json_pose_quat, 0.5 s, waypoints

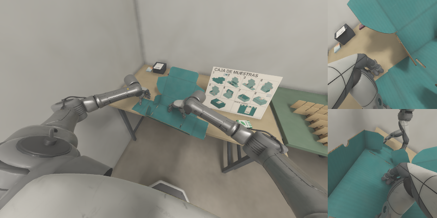R 623 105 806, 0 -1 -100, 30 95 -1, 97, tips 9 -6 134, 25 108 135, 6 106 136, -11 109 131. L 672 384 804, -17 2 -99, -98 13 17, 89, tips 10 1 133, 25 -104 135, 7 -105 135, -11 -104 131. Base. Camera 130 28 1438, 61 22 -76, 33 -94 0
{"right": {"position": [0.623, 0.105, 0.806], "rotation": [0.001, -0.152, -0.988, 0.005], "gripper": 0.097, "thumb": [0.009, -0.006, 0.134], "index": [0.025, 0.108, 0.135], "middle": [0.006, 0.106, 0.136], "ring": [-0.011, 0.109, 0.131]}, "left": {"position": [0.672, 0.384, 0.804], "rotation": [0.059, 0.656, -0.750, -0.063], "gripper": 0.089, "thumb": [0.010, 0.001, 0.133], "index": [0.025, -0.104, 0.135], "middle": [0.007, -0.105, 0.135], "ring": [-0.011, -0.104, 0.131]}, "base": [0.000, 0.000, 0.000]}

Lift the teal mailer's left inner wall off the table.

{"right": {"position": [0.623, 0.107, 0.806], "gripper": 0.098, "index": [0.025, 0.109, 0.135], "middle": [0.006, 0.108, 0.136]}, "left": {"position": [0.628, 0.390, 0.804], "rotation": [0.059, 0.657, -0.749, -0.064], "gripper": 0.088, "thumb": [0.011, 0.001, 0.133], "index": [0.024, -0.104, 0.135], "middle": [0.007, -0.103, 0.135]}, "base": [-0.001, 0.000, 0.000]}
